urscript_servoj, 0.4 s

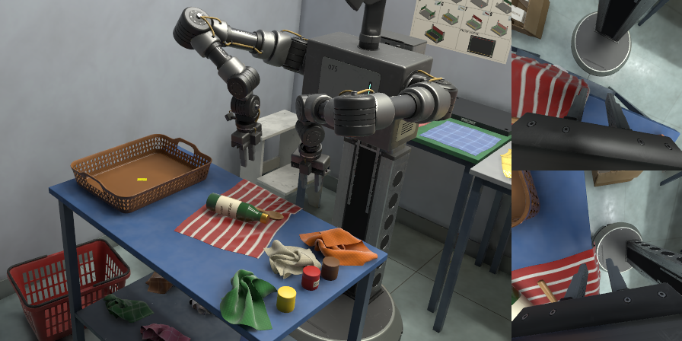R joints 110 29 -130 143 -55 -3 96, 310 -232 80, -15 0 -99, -98 -15 14, 34. L joints 97 0 -105 125 -65 7 47, 287 18 80, -23 -2 -97, -21 98 3, 34. Torso joints 705. Base. Camera 1591 918 947, -67 -58 -47, -68 73 7
servoj([1.9259, 0.5015, -2.2728, 2.4920, -0.9630, -0.0550, 1.6688]) # right
rq_move(177) # right
servoj([1.6906, -0.0061, -1.8399, 2.1859, -1.1359, 0.1226, 0.8141]) # left
rq_move(176) # left
set_torso([0.705])
set_base([0.000, 0.000, 0.0000])

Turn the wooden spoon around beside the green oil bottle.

servoj([1.9544, 0.4922, -2.2460, 2.4378, -0.9789, -0.0233, 1.6315]) # right
servoj([1.7406, 0.1130, -1.8356, 2.2322, -1.1659, 0.1057, 0.9983]) # left
set_base([0.000, 0.000, -0.0003])
